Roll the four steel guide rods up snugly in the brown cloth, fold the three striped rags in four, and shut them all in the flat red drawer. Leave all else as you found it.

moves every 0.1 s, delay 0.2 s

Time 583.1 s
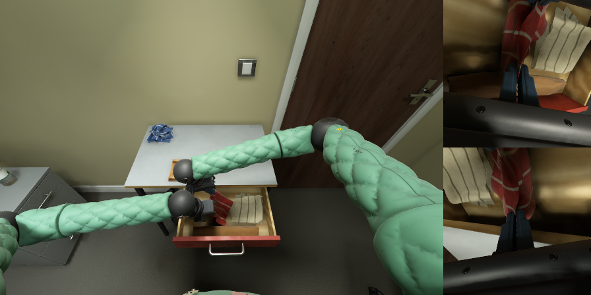C547 R486686350542590512409542500002e583602351 L486689327541588525591458500004e341631285 E500546

R488506500 L487506499
R487508500501500502500 L486507500500500502500
R485509500501500503500 L485509500500500503500
R485510500500500503500 L485510499500500503500
R485511500500500504500 L484511499501500503500e493492497
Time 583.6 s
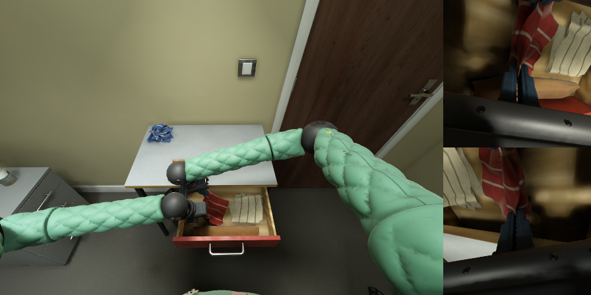C547 R479691350540591512408540501002e577605351 L479693328538589526592460499004e337628281 E500546

R485511499500500504500 L485511499501500503500
R488510500501500504500 L487509499500500504500
R489509500501500504500 L489508499500500504500
R490509499500500504500 L490508499500500504500
R492507499 L492507499
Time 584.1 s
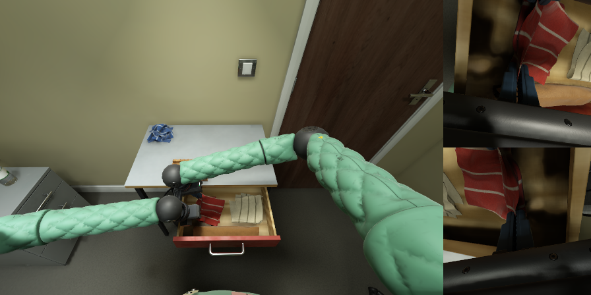C547 R471697351534593512406534501002e573610349 L471699328533591526594466499004e335626279 E500546

hold
R500499499501499501500
hold
R501499500500500500500
R501499500
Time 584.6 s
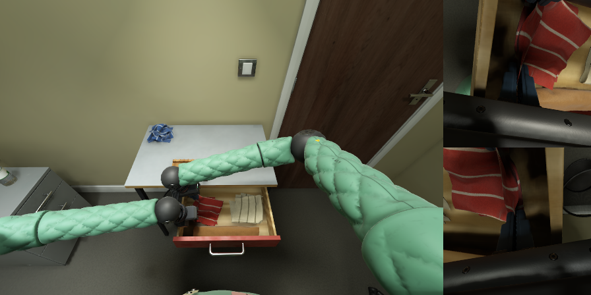C547 R468699351531594512405531500002e572611349 L468702328531592526595469499004e334626279 E500546

hold
R501498499500500500510 L500499499500500501510
R501498499500500501506 L500499499500500501504
L501498499500499502504
R501498499501500502500
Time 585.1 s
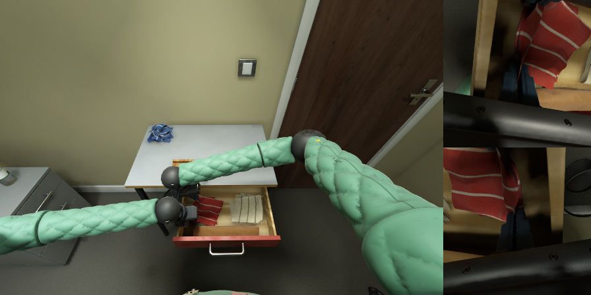C547 R468699351531594512405531500012e572611349 L468702328530592526595469499014e334626279 E500546

R500498499501500502506 L501498499500500502512
R500498499500500502500 L500499499500500502500
R500498500500500502509 L500498499500500502500
R501497500 L500497499
R500495499 L500495499
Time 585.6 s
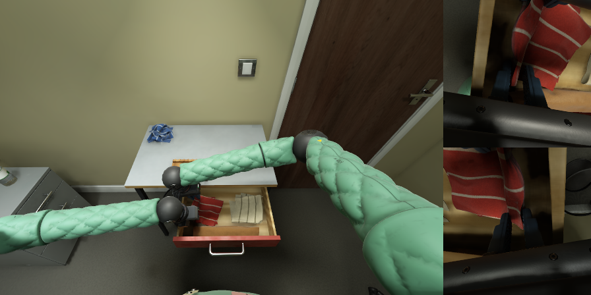C547 R468699351528595512404528500019e574612348 L468702328527593526596472500019e335626280 E500546

R500494498 L500495498
R499493498 L500494498
R498488498500500501500 L498488498500500501500
R496482497500500502500 L497481497500500502500
R496479496500500502500 L496479496500500503500
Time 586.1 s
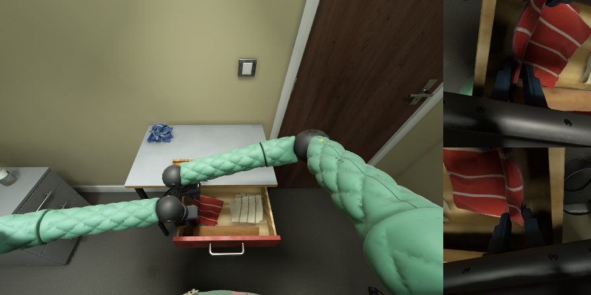C547 R467697350527595512404527500019e574610349 L467699327526593526596473500019e334625280 E500546

R496478495500500502500 L496478496500500503500e496489506
R496474495500500504500 L496474496500500504500e498489509
R497469496500500506500 L497469496500500505500e500490512
R498466496500500506500 L498466495500500506500e502492513
R498466495500500506500 L499466495500500507500e503492515
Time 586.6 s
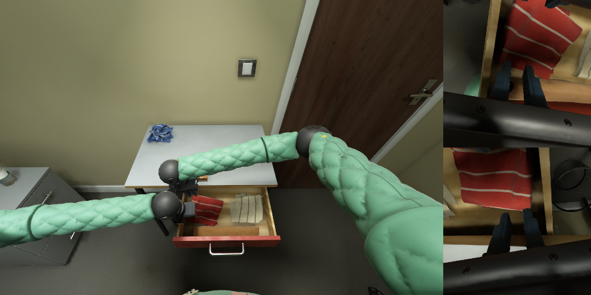C547 R465685349522597512402522500019e577606350 L465687326521594526598479500019e333620283 E500546

R497467495500500506500 L498467495500500507500e504492516
R497467496500500506500 L498468496500500506500e504492515
R498478497500500504500 L499478497500500504500
L500491498
R501499498
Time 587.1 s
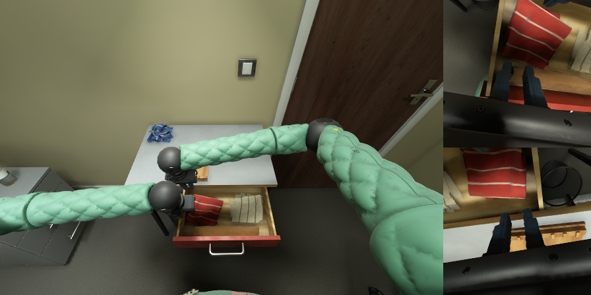C547 R463668347511599513401511500019e582600352 L463670324511596526599489500019e334617290 E500546

hold
hold
R501499499
L502499499
R502499499
L502499499
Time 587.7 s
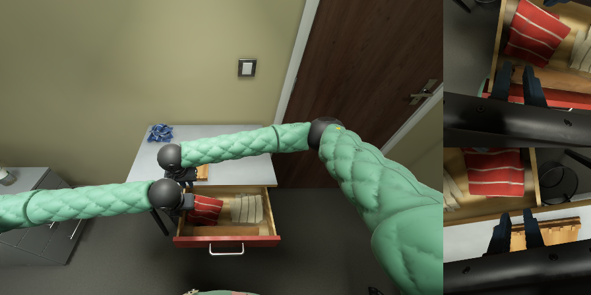C547 R463667347510599513401510500019e582601352 L463670324510596526599490500019e335617290 E500546

hold
R501499499
hold
R501495505500503501497 L494494503500502501497
R502485516501508503500 L480485510500507503500
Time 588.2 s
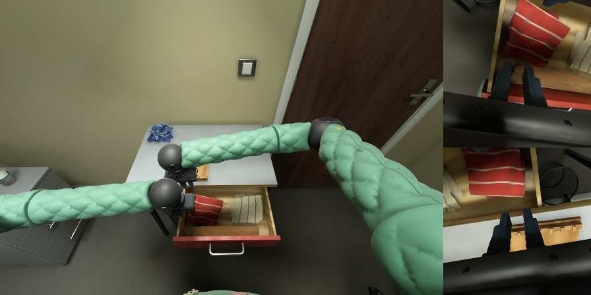C547 R463667347510599513401510500019e582601351 L463670324510596526599490500019e335617290 E500546

R503477524502512505500 L468477515500510505496
R503475526502513506496 L465475516499511505500
R502480527502514505494 L467479520499511505500
R498489527502515504500 L471488526500510504500e484470493
R495496527502515504500 L473495531500510504497
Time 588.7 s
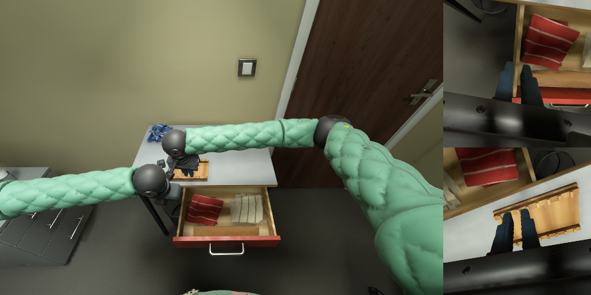C547 R464658359505599513402502521010e587598351 L448660332507597524599497483012e324601285 E500546

R494499526501515504500 L474498532499510504500
R494499526501516504500 L473498532499509504500
R494499525502515503500 L474497531500509504500
R495498526502515503497 L474497531500509504500
R495498526502515504500e490502501 L474497532500510504500
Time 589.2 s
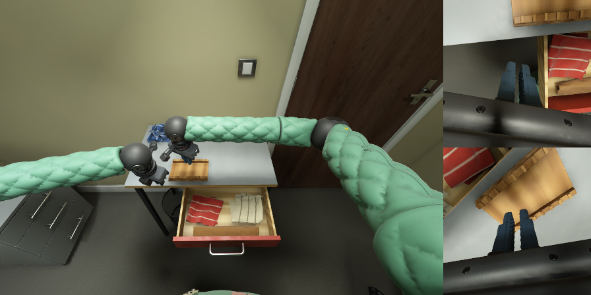C547 R461657373503599514412496548010e585600351 L433659349504598522594504466008e319591282 E500546

R494498526502515504495 L474497532500510504492
R494498526502515504500 L474497532500509504500
R494499526501516504500 L473498532500509504500
R495499526501515504500 L474497531500509504500
R492500526502516503500 L476500533500509504500e503494510
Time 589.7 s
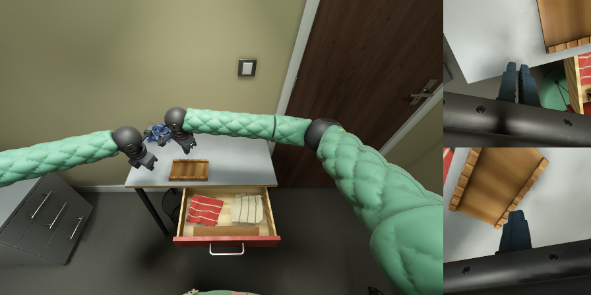C547 R457658388501599516430489571000e581602351 L419659367501598521586509449000e318586282 E500546

R488503525502516503500 L482504537499509503500e507499516
R484505525501517504500 L485508541499509502500
R484507526501517504500 L487510542499508502500
R483507526502518503500 L487510541499508502500
R483506525502518503500 L487509541499509502500
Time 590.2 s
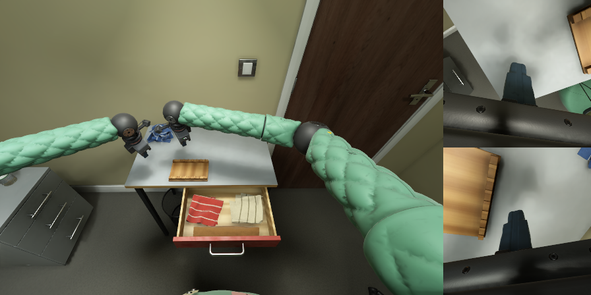C547 R451660402500599517456484588000e571606351 L409662387500598518576512436000e321586289 E500546

R483505525502517504500 L486509541499509502500
R484506525502517504500 L487509541498509502500e519507527
R484506525502517504500 L487509541498508502500e520505528
R484506525501517503500 L487509540499508502500
R487504520501514503500 L489508533499507501500
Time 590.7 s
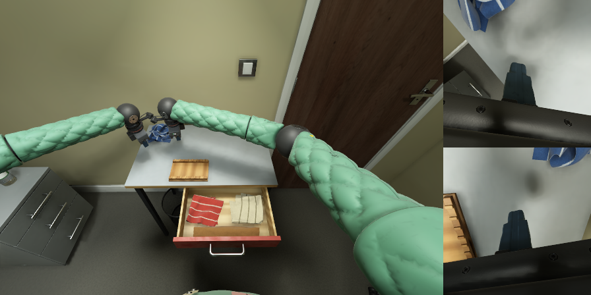C547 R442665416500598519487481597000e556608350 L401668410500599514564511424000e329589300 E500546

R493501509501507502500 L495502516
L499498503501501501500
R501496498501500500500
hold
hold
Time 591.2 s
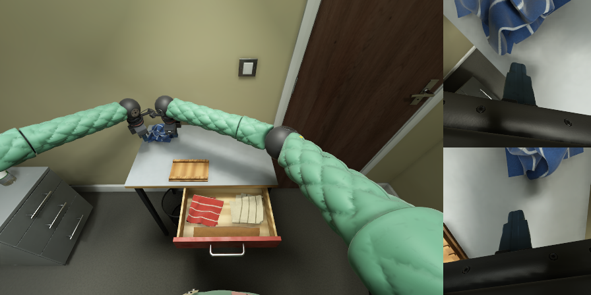C547 R438666422500598520501480598000e550608349 L398671418500599514558511420000e333590305 E500546

hold
R499499499 L500499500
R500498499
hold
hold
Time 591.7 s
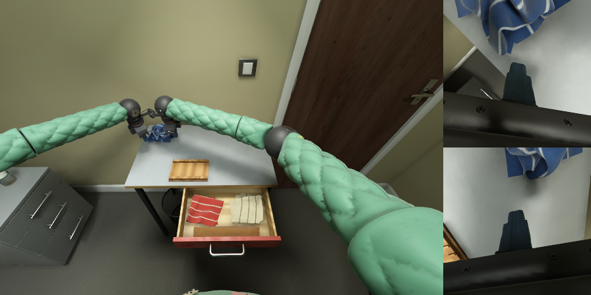C547 R438666422500598520500480598000e549608349 L398671419499599514559511420000e333590305 E500546

hold
L502505503495500499500
L503511508490500498500
L505513510488500497500
L504512509489500498500
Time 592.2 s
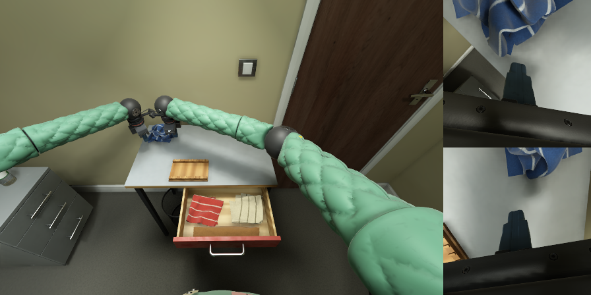C547 R438666422500598520500480598000e550608350 L398674421501600507559505419000e337591309 E500546

L501509506493500499500
L499505503
L498503502
L499503502
L499501502
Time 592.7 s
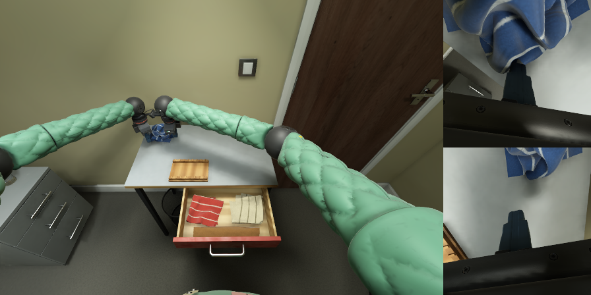C547 R438666422500598520500480598000e550608349 L398679424503600496559495419000e343594314 E500546

hold
hold
hold
hold
hold
L501497498
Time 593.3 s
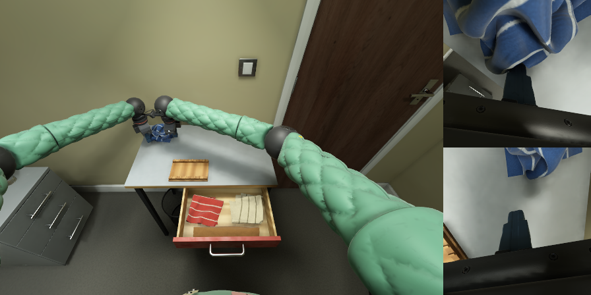C547 R438666422500598520500480598000e549608349 L398680425503600496559495419000e343594315 E500546

hold
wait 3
L501499499
hold
L501500499
L501500499
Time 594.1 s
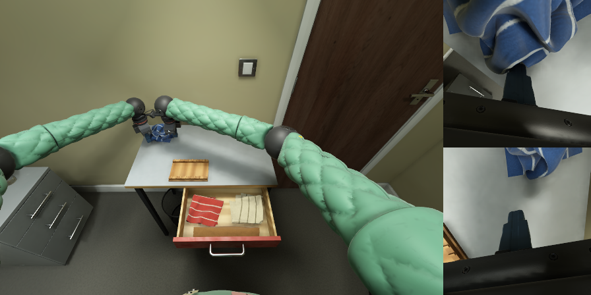C547 R438666422500598520500480598000e549608349 L398680425503600496559495419000e343595315 E500546

L501500498
L500500496500503500500
L499500493500507500500
L498500490500509500500
L497500489500510500500
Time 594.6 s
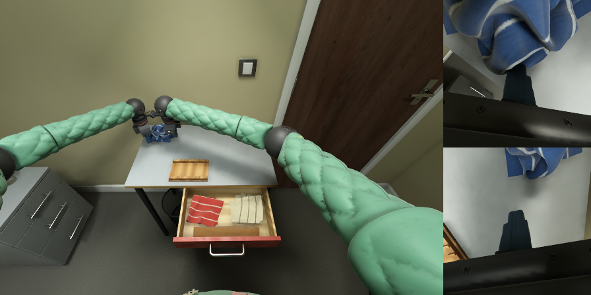C547 R438666422500598520500480598000e549608349 L398680424503600496555495416000e343595314 E500546

L497500488500511500500
L497500488499511500500
L497500489499511500500
L498500489500511500500
L498500488500511500500
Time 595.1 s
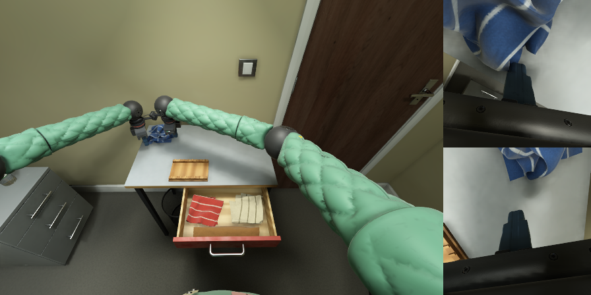C547 R438666422500598520500480598000e549608349 L396680419503600495538495407000e339594310 E500546

L497500488500510501500
L497500488500510501500
L497500489499511500500
L498500489499511500500
L498500489500511500500
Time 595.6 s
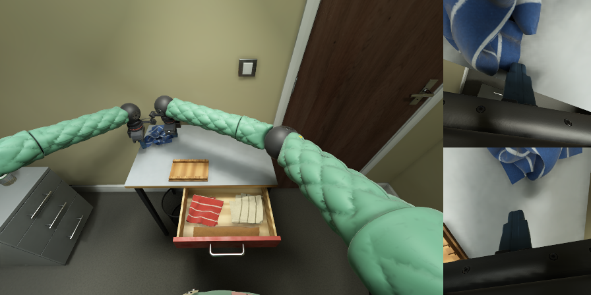C547 R438666422500598520500480598000e549608349 L394680413501600495519495402000e336593307 E500546

L497500488500511500500
L496500488500511500500
L498500490499508500500
L500500494499504500500
hold
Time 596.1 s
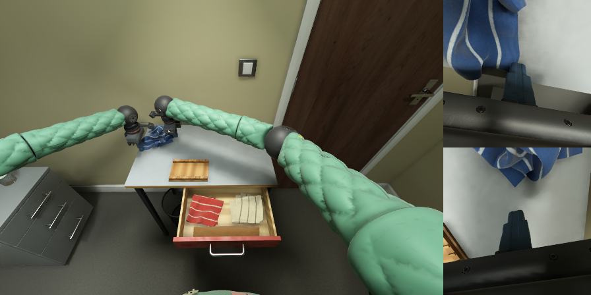C547 R438666422500598520500480598000e550608350 L392680409501600495501495400000e333592304 E500546

hold
hold
R496502501499495500500 L501498499500500501500
R492506503498490500500 L501496500
R490507504497487500500 L501494500501500501500
R490507504497487500500 L501493500
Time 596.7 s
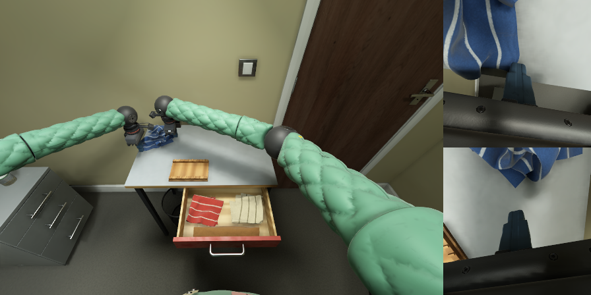C547 R436667423499598519496481598000e547608349 L392680408500600495500495400000e333592304 E500546

R490506503498488499500 L501492500501500500500
R491507503498488499500 L502493501501500500500
R490508504497486499500 L502494505
R490509505496484499500 L503496510501500500500
R490509507496484499500 L502497513
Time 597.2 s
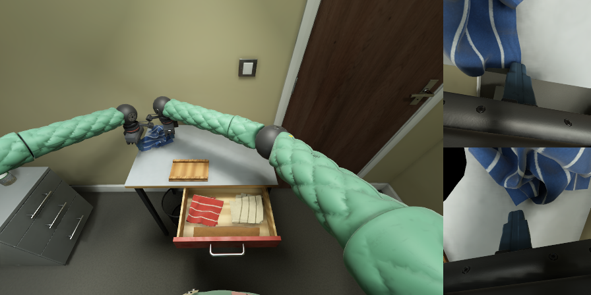C547 R431672425497599513472486595000e538607349 L393678409500600496500496400000e333591304 E500546

R490509506497485499500 L502498512501500500500
R493507504498490499500 L502500507
R497505503 L501502502501500501500
R499504502 L501504500
R500504502 L502504500
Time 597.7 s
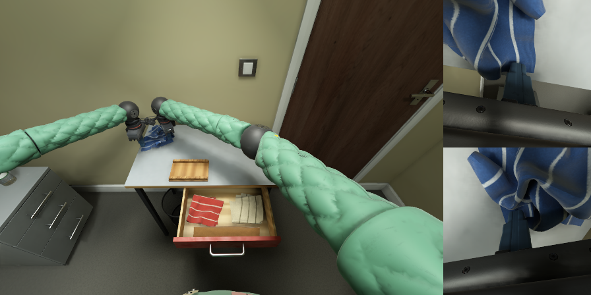C547 R426678429497600506450493586000e527605347 L393678415500600497500497400000e336592306 E500546

R500501501
hold
hold
hold
L501499499
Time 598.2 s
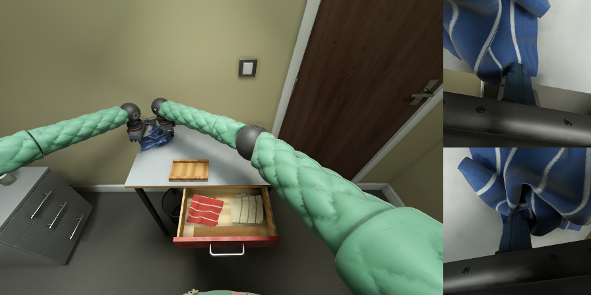C547 R425680430497600506450493587000e525605346 L394680415499600498500498400000e336593307 E500546

R501499499
R501500499 L501500499
L501500499
R501499498 L501500499
L501500499
R501500496500501500500 L501500497
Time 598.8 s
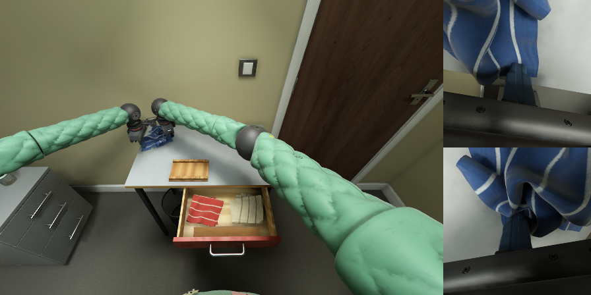C547 R425680430497600506450493587000e525605346 L394681415499600498500498400000e336593307 E500546

R501500492500502500500 L500500493
R502499487499502500500 L500500489500501500500
R502500483499503500500 L500500486
R502500480499504500500 L500500483
R502500477499504500500 L500500481500501500500
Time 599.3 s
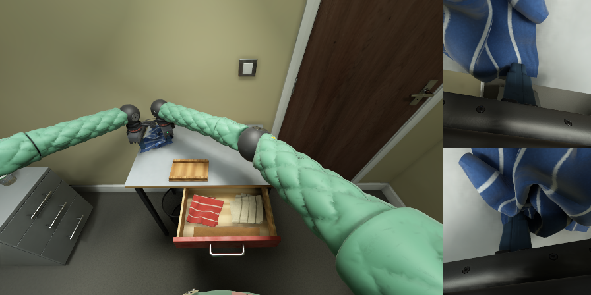C547 R425680426497600506453493588000e528608346 L393681412499600498499498400000e334593305 E500546

R502500473499505500500 L501500478
R502501469498506499500 L500500475499502499500
R502501465498507499500 L500500471
R502501460498508499500 L500500468499502500500
R504501458498509500500 L500500466499502500500
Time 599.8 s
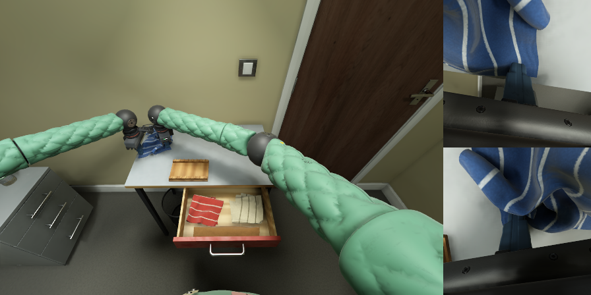C547 R425680411498600504462495593000e536614345 L393681400500600498496498400000e328592297 E500546

R503501454498509500500 L500500464499503500500
R503501453497509499500 L500499462
R502501453497509499500 L500499462500502500500
R503501454497509499500 L499500462500503499500
R503501457498509499500 L500500465499503499500
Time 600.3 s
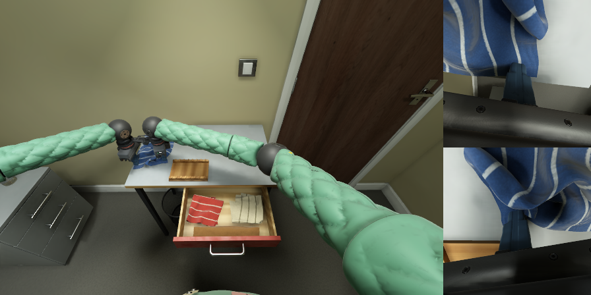C547 R426680389499600502478498598000e545623342 L393680382499600498492498400000e321589285 E500546

R502501458498508500500 L500499467499502500500
R503500462498508500500 L500499470499502500500
R503500466497507499500 L501500473
R502500471498506499500 L501500477499501500500
R502500475498505500500 L500499480
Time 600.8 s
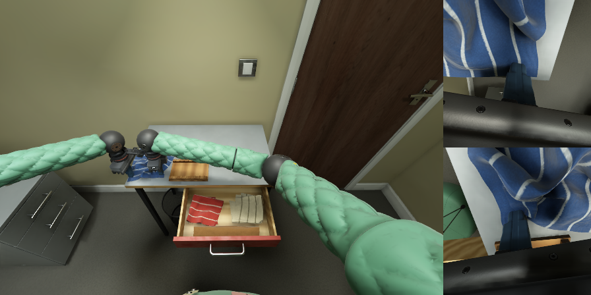C547 R427680369499600499492501600000e549632337 L392681366500600497488497401000e315586275 E500546

R502500479499504500500 L500500483500501500500
R502500483499503499500 L500500486500501500500
R501500485499503499500 L501500488
R501500488499502500500 L501500491499501500500
hold
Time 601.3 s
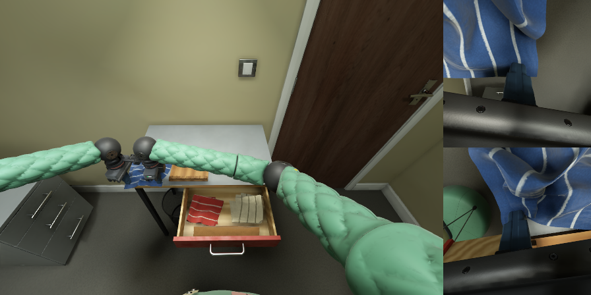C547 R427680359500600497500503600000e550636334 L392681358500600497486497401000e313584271 E500546

hold
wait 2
R501500498 L500499499
R502499497 L500499498
R502499496
R502500496 L501500498
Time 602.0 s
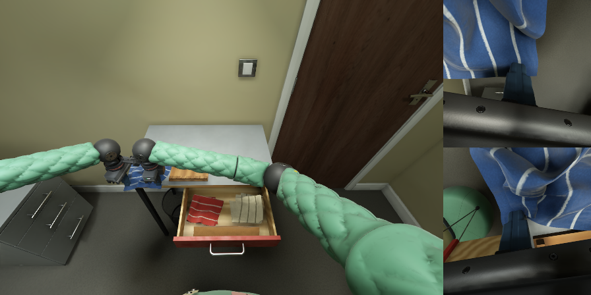C547 R427680358500600497500503600000e551637334 L392681357500600497486497401000e313584270 E500546

R501500497499500499500
hold
hold
hold
R501496499502501501500 L501496500502496500500
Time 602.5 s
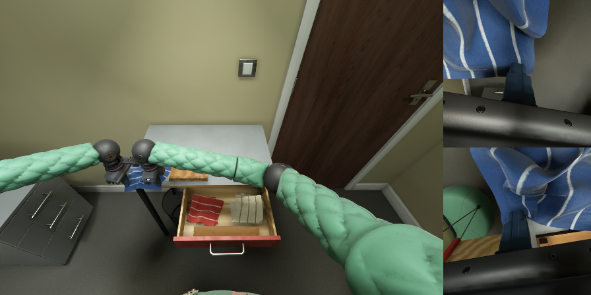C547 R427680357501600496500504600000e550637334 L392681357500600497486497401000e312584270 E500546

R501492500504501501500 L500492500504492500500
R501490499505500500500 L500489500504491500500
R501490499506500500500 L501489499505491500500
R501491497511500500500 L501491497511494500500
R501493495516500500500 L500493496516498500500
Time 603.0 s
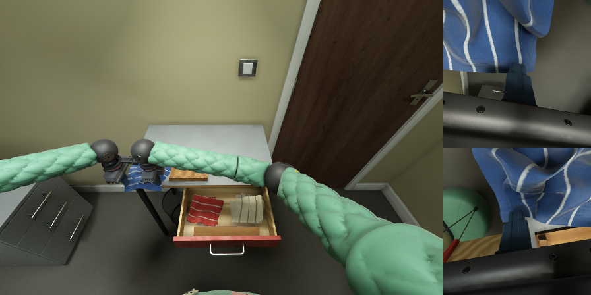C547 R427678356500600502501498600000e552636335 L392678357500600502496502400000e311582267 E500546

R500493494518500500500 L501493494518500500500
R501493495519500500500 L501493494519500500500
R501493495519500500500 L501493494519500500500
R501494495519500500510 L501493495519500500510
R501496494517500500507 L501495494517500500507
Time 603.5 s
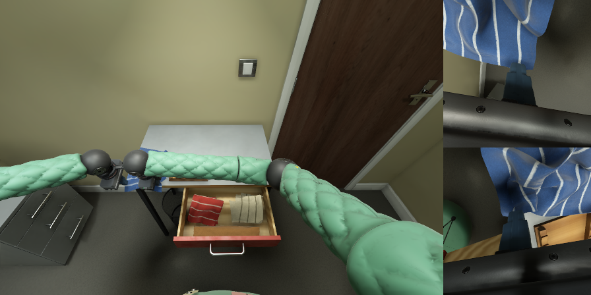C547 R427674355500595532501468595000e553633337 L392675355500595531500531405000e307577255 E500546

R501497494516500500505 L501498494516500500509
R501498494515500500500 L501499494516500500500
R501499494515500500504 L501499493516500500504
R501499494515500500500 L501498493515500500500
R500498493515500500504e490494503 L501498494515500500504
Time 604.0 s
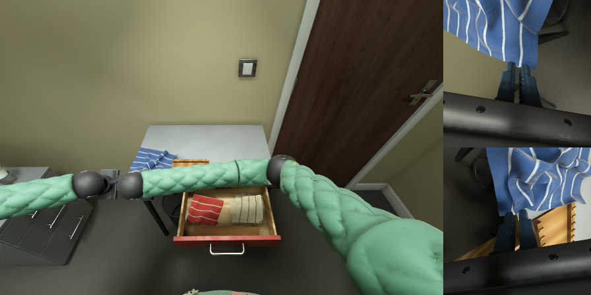C547 R427673352500581559501441581012e552631339 L392673353500581559500559419012e305574247 E500546

R500498493515500500500 L501498493515500501500
R501498493515500500508 L501499493515500501508
R501501494515500500500 L501501494515500500500
R501504495514500500508 L501503495515500500508
R501505495514500500500 L501505495514500500500
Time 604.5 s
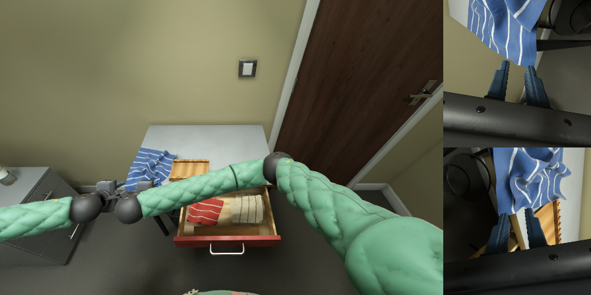C547 R427673349500561579501421561024e548629340 L392674350500562579500579438024e305575243 E500546

R501505494514500500508 L501505495514500500508
R501505494514500500500e484498499 L501505495515500500500
R501505495514501500507 L501505495514500501507
R500506497513500500500 L501505497513500501500
R501508499512500500507 L501507499513500500507
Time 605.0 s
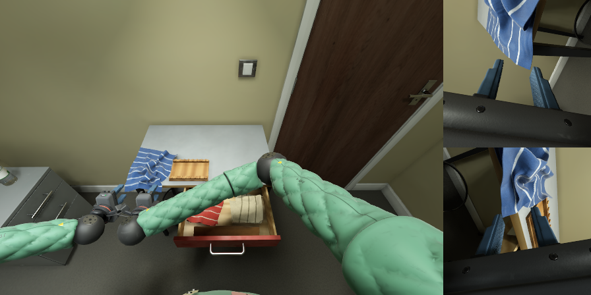C547 R427677347500539592501408538047e542628339 L392677347500539592501592461047e306582243 E500546

R502508501512500500500 L501508500512500500500e505519507
R501507500511500500500e491508493 L501507500511500500500e506518508
R500503499507500500500e495509493 L501503500507500500500
R501500499 L502500499503500500500
hold
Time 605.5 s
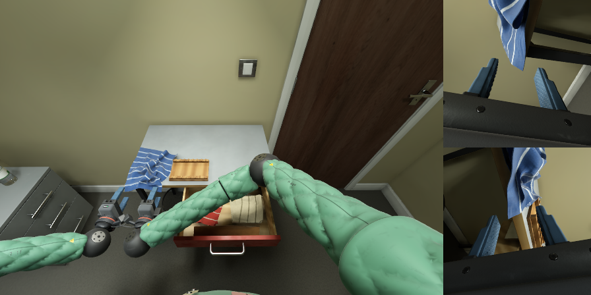C547 R427681347501518598501402518054e538631337 L392681347500519598500598481054e309590245 E500546

hold
R500499505e500504497 L500499505
R500500511501500500500e503507496 L500499511501500500500
R501500513502500500500e505508495 L500499514502500500500
R501500513e504507496 L501500513
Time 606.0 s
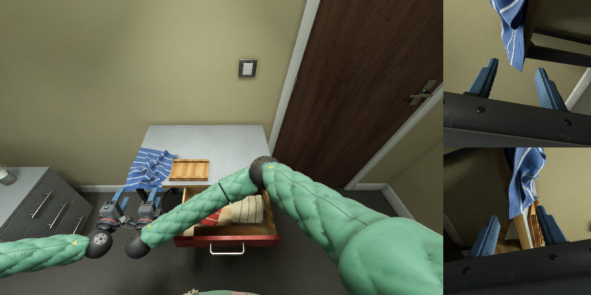C547 R427681349501517599501401517054e539632337 L392681349500517599500599483054e309592246 E500546

R500500513501500500500e502503498 L501499513502500501500
R500500512502500499492 L501499512502500501492
R501498508 L501498508
R501497503500499500482 L500498503500500500482
R501497500 L500497500
